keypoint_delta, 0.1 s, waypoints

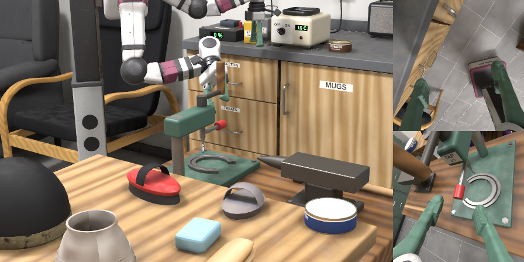R 48 502 1793, 8 58 -81, -58 69 43, 50. L 228 468 2556, 0 100 0, 15 0 -99, 100. Camera 1395, -1 31 95, 100 3 0

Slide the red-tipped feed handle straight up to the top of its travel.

R499499502501500500501500499 L499500501501500500501500500
